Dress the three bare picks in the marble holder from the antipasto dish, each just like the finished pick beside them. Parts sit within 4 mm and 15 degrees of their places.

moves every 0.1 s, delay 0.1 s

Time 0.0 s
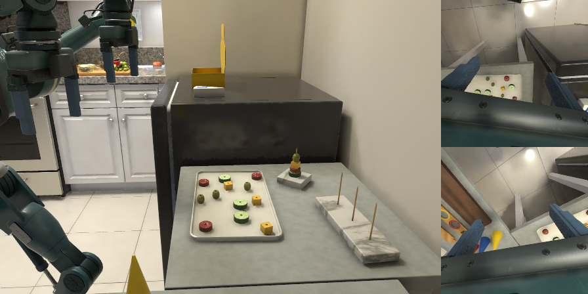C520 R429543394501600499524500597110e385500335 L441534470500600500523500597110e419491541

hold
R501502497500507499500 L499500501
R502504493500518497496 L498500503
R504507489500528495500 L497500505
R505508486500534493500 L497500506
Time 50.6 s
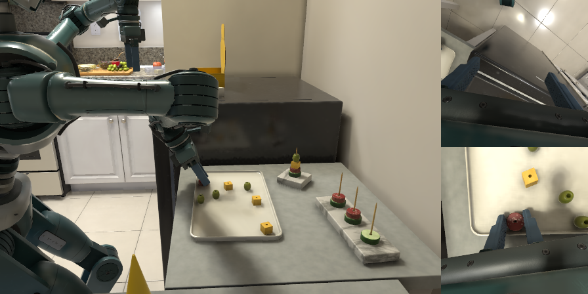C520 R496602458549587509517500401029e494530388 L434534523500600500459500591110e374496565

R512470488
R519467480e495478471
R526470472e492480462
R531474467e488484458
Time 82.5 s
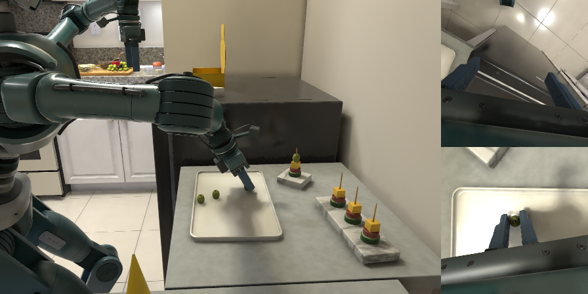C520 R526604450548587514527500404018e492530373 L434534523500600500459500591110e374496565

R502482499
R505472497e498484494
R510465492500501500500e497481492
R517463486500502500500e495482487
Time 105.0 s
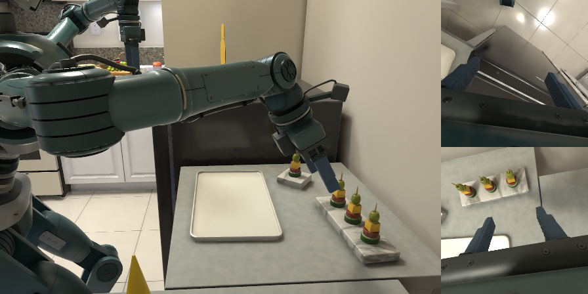C520 R553566384550587507513500401070e468521333 L434534523500600500459500591110e374496565

hold
hold
hold
hold
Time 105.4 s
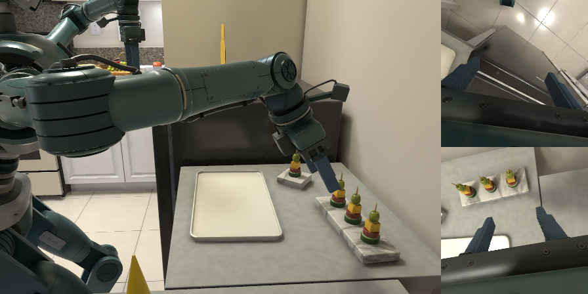C520 R553566384549587507513500401070e469521333 L434534523500600500459500591110e374496565

done
